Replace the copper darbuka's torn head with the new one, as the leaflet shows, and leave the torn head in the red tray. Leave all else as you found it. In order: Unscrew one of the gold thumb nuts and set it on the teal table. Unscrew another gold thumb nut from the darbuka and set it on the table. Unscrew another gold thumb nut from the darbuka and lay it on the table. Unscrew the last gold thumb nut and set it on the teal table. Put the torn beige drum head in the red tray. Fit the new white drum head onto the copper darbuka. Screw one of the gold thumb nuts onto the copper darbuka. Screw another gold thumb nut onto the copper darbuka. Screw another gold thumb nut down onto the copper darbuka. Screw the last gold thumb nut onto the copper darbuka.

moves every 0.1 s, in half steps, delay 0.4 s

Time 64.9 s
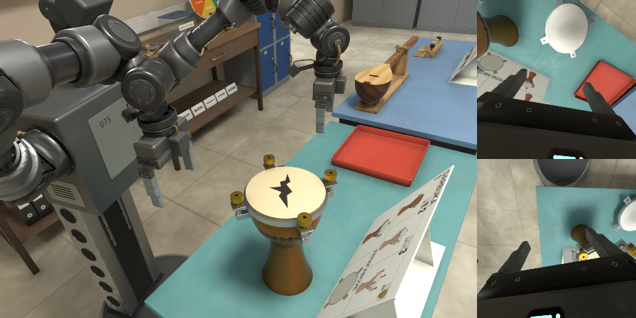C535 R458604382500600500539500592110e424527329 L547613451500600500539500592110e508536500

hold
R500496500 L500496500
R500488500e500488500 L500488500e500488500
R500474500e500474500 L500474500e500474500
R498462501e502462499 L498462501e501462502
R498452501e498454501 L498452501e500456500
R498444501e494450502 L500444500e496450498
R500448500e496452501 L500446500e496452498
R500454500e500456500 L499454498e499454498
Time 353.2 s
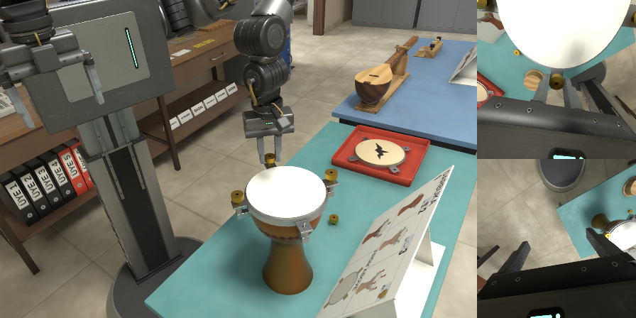C535 R417561384500600500580500560110e362484354 L508620419500600500400500502027e535518463

L500500497499626498500
L502500499499626498500e504508502
L500500497500618500510
L500500497500576500500
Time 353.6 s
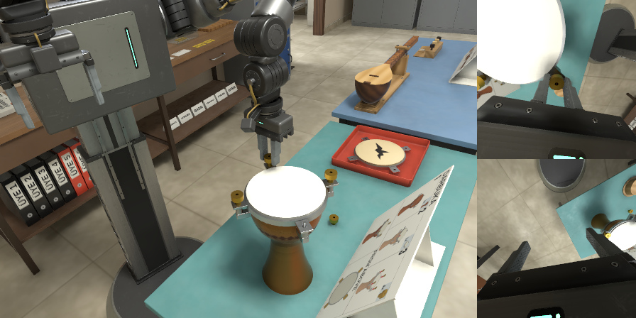C535 R418561384500600500580500560110e362484354 L508620419500600500429499571026e535518463

L502500499500532500500
L500500500
L500500500500492500500
L498500501500450500500
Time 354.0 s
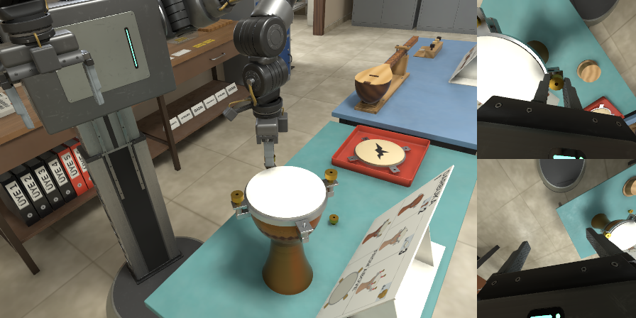C535 R417561384500600500580500560110e362484354 L508620419500600500519500598029e535518463

L500500500500406500500
L500500500500380500500e505510504
L500500500500376500500
L498498501500374500500e502506503
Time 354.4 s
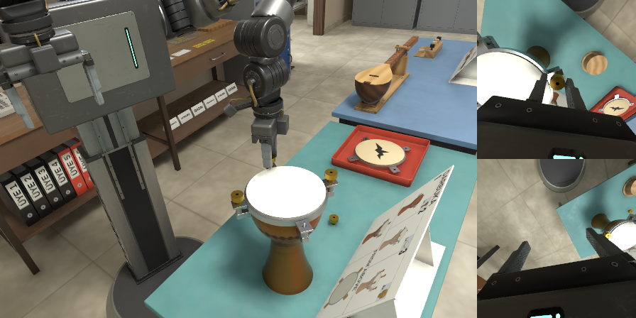C535 R417561384500600500580500560110e362484354 L508620419500600500531500595036e535518463

L498500501500374500500
L500500500499372498500
L500500500500374500500e504510502
L500500500500376500500
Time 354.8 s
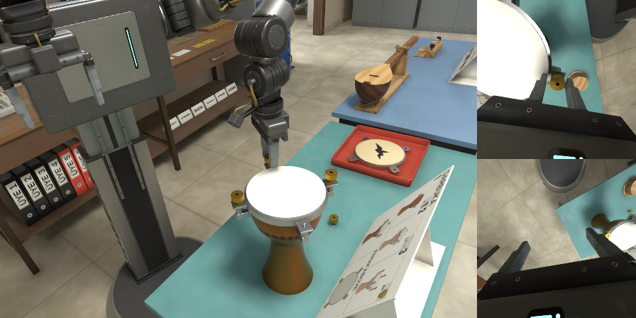C535 R418561384500600500580500560110e362484354 L508620419500600500469500595036e536521464

L500500500500374500500
L500500500500372500500e504510502
L500500500500372500500
L500500500500374500500
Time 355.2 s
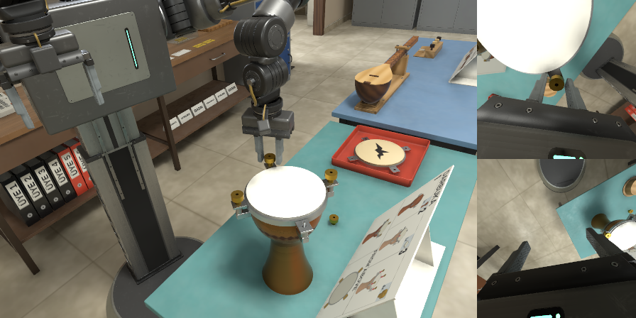C535 R417561384500600500580500560110e362484354 L508620419500600500403500526036e537523464

L498500501500374500500e504510502
L500500500500372500500
L501500502500374500500
L500500500500374500500e500506500
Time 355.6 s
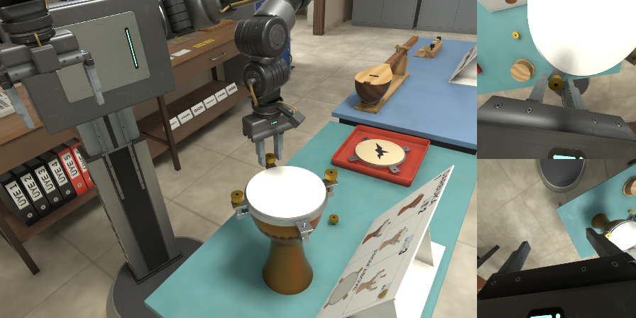C535 R418561384500600500580500560110e362484354 L508620419500600500419500442036e538525465

L500498500500374500500
L500500500500374500500e494488495
L498500501501374502500
L498500501501374502500e498494497
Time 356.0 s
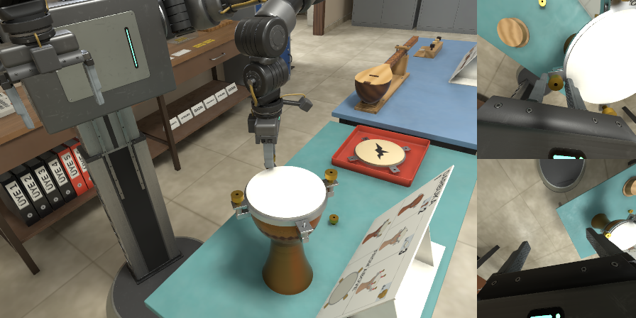C535 R417561384500600500580500560110e362484354 L508620419500600500494500400036e539527465

L498500501500372500500
L500500500500372500500
L500500500500382500500
L502500499500422500500e501502502
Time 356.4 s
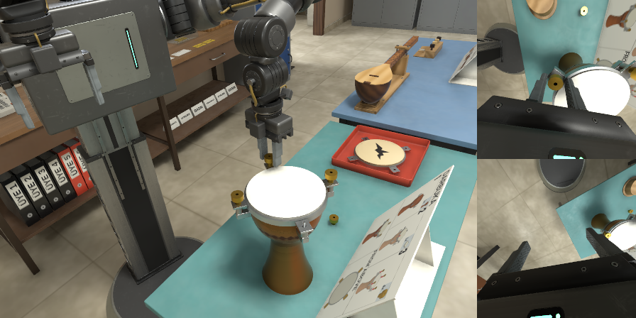C535 R418561384500600500580500560110e362484354 L508620419500600500573500431036e539526465

hold
L498500501500496500500
L498498501500500500500
hold
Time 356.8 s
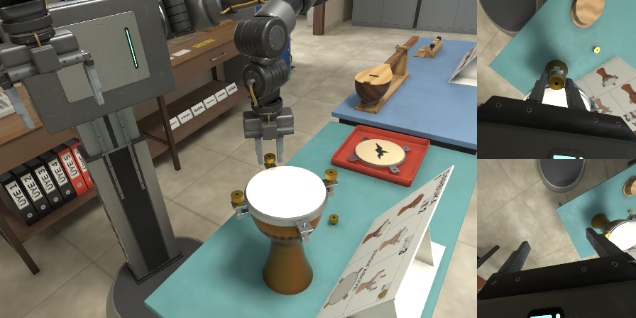C535 R418561384500600500580500560110e362484354 L508620419500600500599500512036e539528465

hold
L500500500500500500485
hold
hold
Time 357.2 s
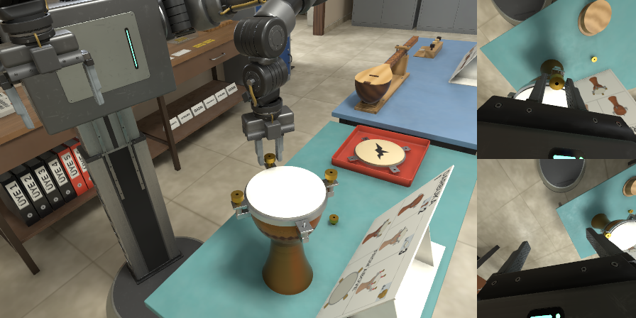C535 R417561384500600500580500560110e362484354 L508620419500600500597500526036e539528465

hold
L500500500500526500500
L500500500500574500500
L500500500500610500500
L500500500500626500500e496488498
